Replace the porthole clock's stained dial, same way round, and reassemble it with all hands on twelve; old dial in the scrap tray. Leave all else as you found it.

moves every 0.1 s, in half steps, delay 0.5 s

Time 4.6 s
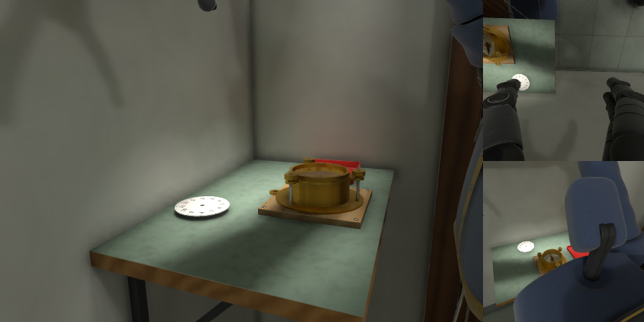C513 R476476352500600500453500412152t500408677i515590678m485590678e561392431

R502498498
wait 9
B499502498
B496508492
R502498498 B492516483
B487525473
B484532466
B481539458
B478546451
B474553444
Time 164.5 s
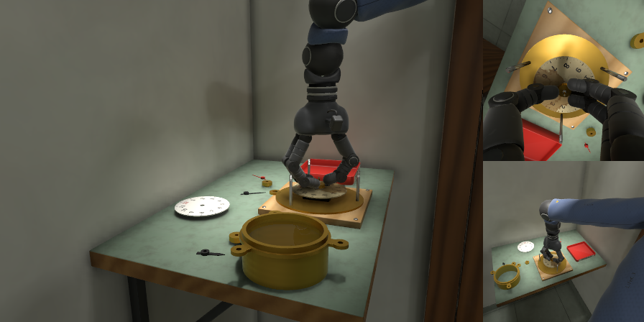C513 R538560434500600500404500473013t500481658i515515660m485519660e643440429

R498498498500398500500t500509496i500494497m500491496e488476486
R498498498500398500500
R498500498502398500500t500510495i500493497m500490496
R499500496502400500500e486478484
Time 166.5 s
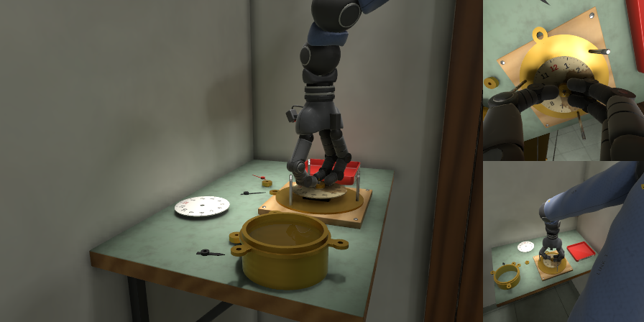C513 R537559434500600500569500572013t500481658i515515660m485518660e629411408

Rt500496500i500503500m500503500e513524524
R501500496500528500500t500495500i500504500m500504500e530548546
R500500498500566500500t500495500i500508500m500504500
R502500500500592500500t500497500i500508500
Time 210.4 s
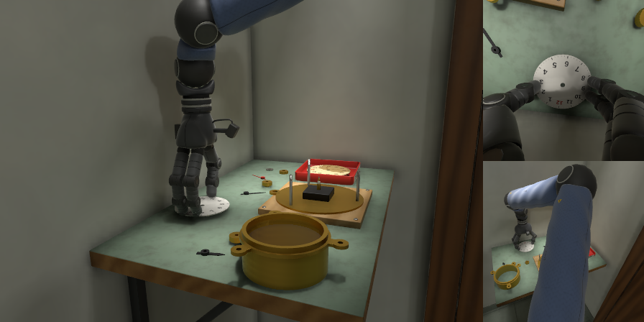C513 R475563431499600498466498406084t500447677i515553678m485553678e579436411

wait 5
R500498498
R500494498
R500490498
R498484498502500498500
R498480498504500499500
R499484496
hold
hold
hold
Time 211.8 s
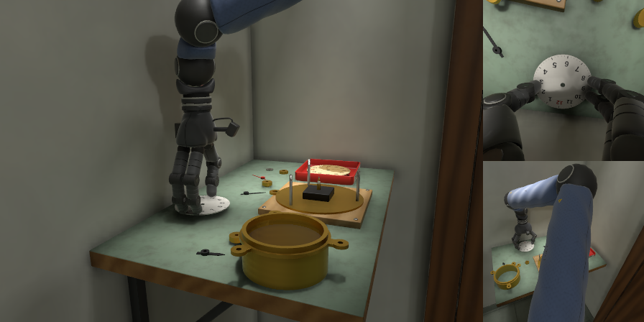C513 R475562431500600499466499406084t500447676i515553678m485553678e579435411

R520480499
R544460500
R570440501e566454500
R587432501
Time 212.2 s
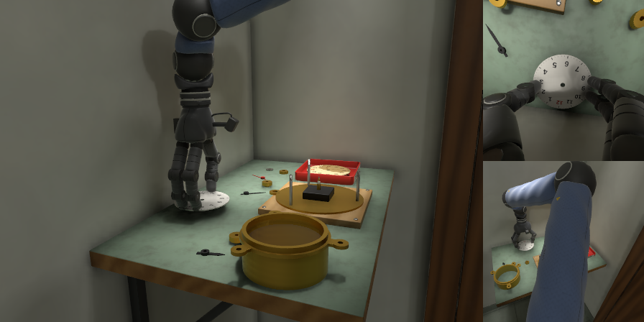C513 R475560431500600500466500406084t500447676i515553678m485553678e579433410

R598428502
R606434503
R612452504e605462501
R619472503e604470503
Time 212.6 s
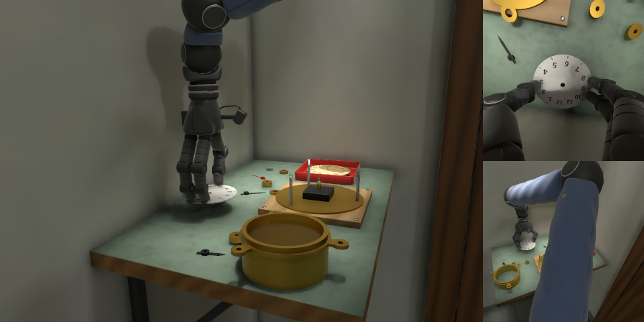C513 R483554431500600500466500406084t500447676i515553678m485553678e588428410

R621488501e606482507
R621496503e606490507
R602500503
R578500502
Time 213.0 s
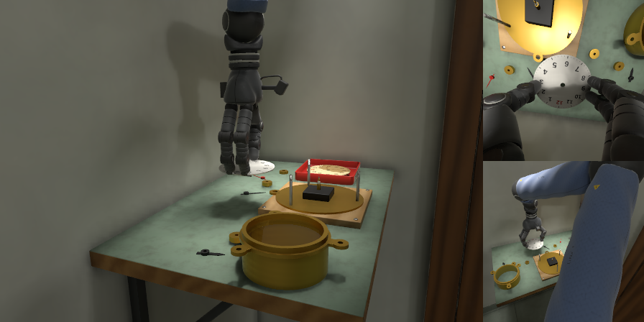C513 R505541432499600500466500406084t500447676i515553678m485553678e611417410

R549502498
R529502498
R512500498
R504498499500500498500
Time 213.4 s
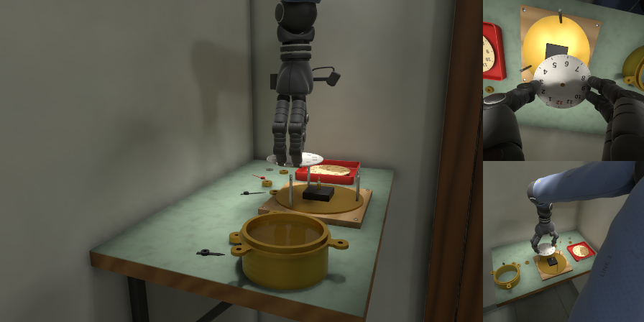C513 R529540433499600500466500406084t500447676i515553678m485553678e634414411

hold
hold
hold
hold
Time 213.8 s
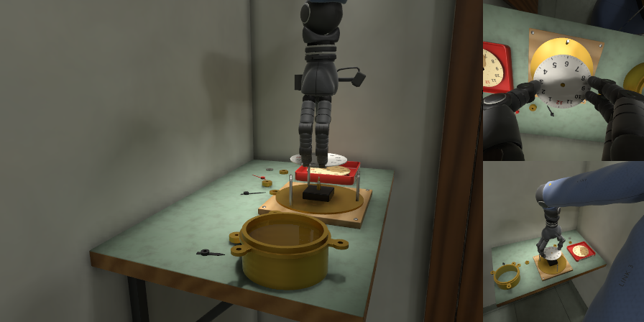C513 R537540433500600500466500406084t500447676i515553678m485553678e640414411

hold
R496518499
R496536501e492522519
R498544502498500502500e493524521
R500534500e498522518
R501528496
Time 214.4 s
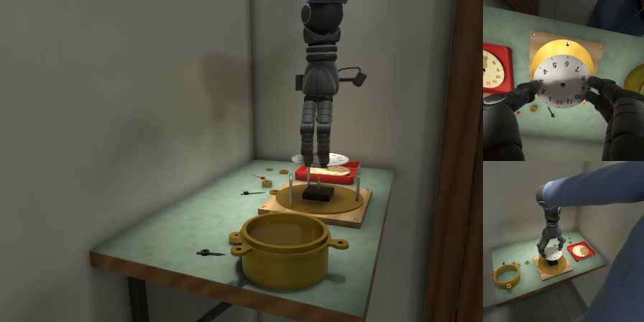C513 R537540433500600500466500406084t500447676i515553678m485553678e640414411

R499520496
R498512498
R498508498
hold
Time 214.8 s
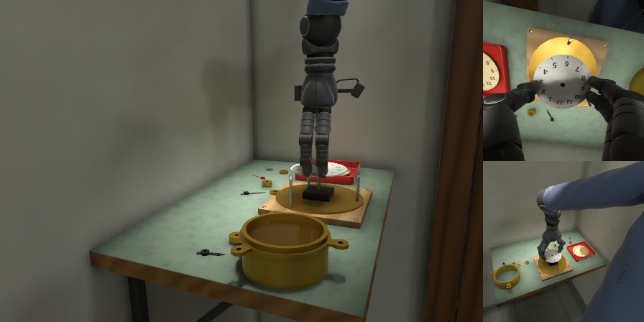C513 R537549434500600499466499406084t500447676i515553678m485553678e639418414

hold
hold
hold
hold
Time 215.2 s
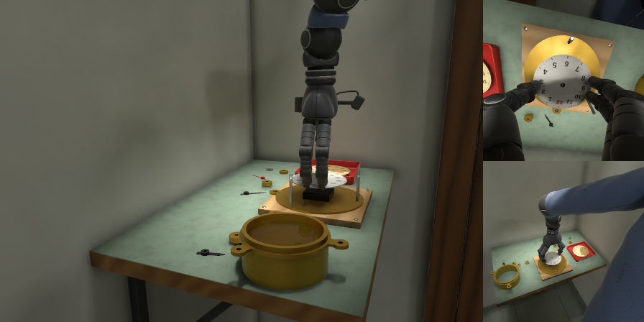C513 R537552434499600499466499406084t500447676i515553678m485553678e638420416

R500500498
R502502498
R502504498
R500506498
R498506498500500498500
R498506498
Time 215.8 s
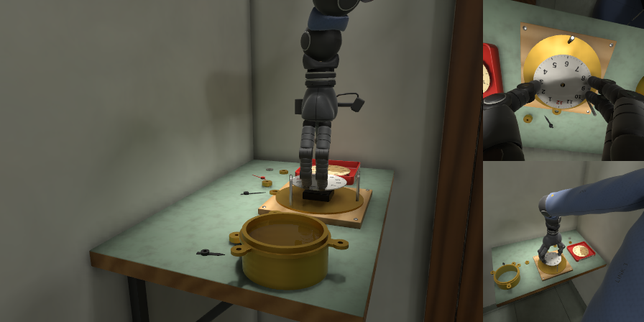C513 R537553434499600499466499406084t500447676i515553678m485553678e638420416

R498506498
R500508498
R500508498
R498506498
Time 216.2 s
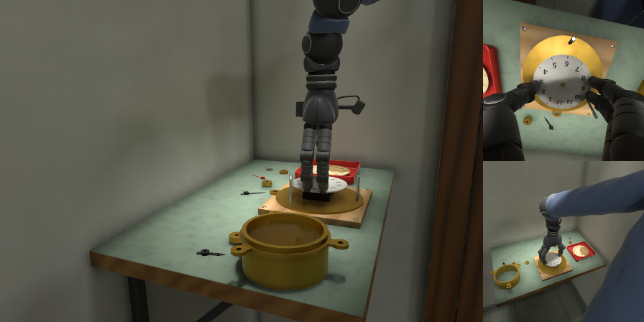C513 R537554434500600499466499406084t500447676i515553678m485553678e638421417

R499502496
hold
hold
hold
